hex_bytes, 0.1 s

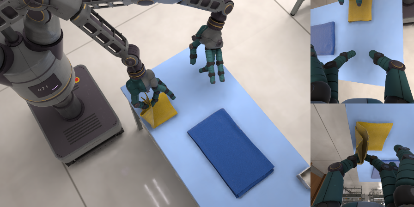R -99 1465 590, 18 94 -29, 84 0 54, 1, tips 0 -18 233, 37 124 232, 0 12 234, -37 124 232. L 169 1471 822, -30 84 -46, -53 25 81, 49, tips 0 40 231, 37 -164 206, 0 -37 234, -37 -161 209. Camera 2396, -4 93 37, 100 5 0

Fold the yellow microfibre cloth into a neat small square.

80F86C82B8248027E7FFF8008008008008008008008008008008008008008017FF800800800C08800800800800800800800800800800800800
